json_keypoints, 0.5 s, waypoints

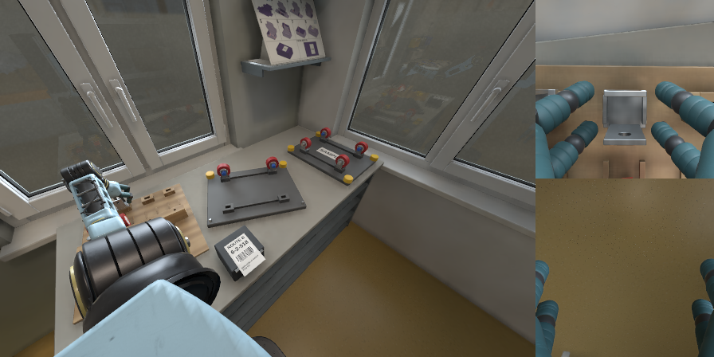R 173 -337 573, 1 0 -100, 99 16 1, 112, tips 19 -66 131, 19 66 131, -19 66 131, -19 -66 131. L 41 831 727, 9 41 -91, 98 -20 0, 46, tips 19 31 131, 19 -31 131, -19 -31 131, -19 31 131. Base. Head 44 41. Camera 111 60 1266, 54 53 -65, 70 -72 0
{"right": {"points": [172.3, -337.4, 693.4, 108.0, -347.9, 573.0, 238.0, -327.0, 573.7], "thumb": [18.6, -65.9, 131.1], "index": [18.6, 65.7, 131.2], "middle": [-18.6, 65.7, 131.2], "ring": [-18.6, -65.8, 131.2]}, "left": {"points": [31.1, 782.0, 836.1, 73.5, 824.1, 726.9, 9.4, 837.4, 726.8], "thumb": [18.7, 30.7, 130.7], "index": [18.6, -31.0, 130.7], "middle": [-18.6, -30.5, 130.9], "ring": [-18.6, 30.7, 130.6]}, "base": [0.0, 0.0, 0.000], "head": [0.769, 0.712]}

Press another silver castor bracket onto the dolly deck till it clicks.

{"right": {"points": [172.4, -337.5, 693.2, 108.1, -348.0, 572.8, 238.2, -327.1, 573.7], "thumb": [18.6, -65.8, 131.2], "ring": [-18.6, -65.7, 131.2]}, "left": {"points": [31.5, 781.2, 830.4, 64.5, 825.4, 721.4, 19.4, 834.8, 721.3], "thumb": [18.7, 18.7, 130.7], "index": [18.6, -19.0, 130.7], "middle": [-18.6, -18.5, 130.9], "ring": [-18.6, 19.7, 130.6]}, "base": [0.2, 0.0, 0.000], "head": [0.766, 0.714]}
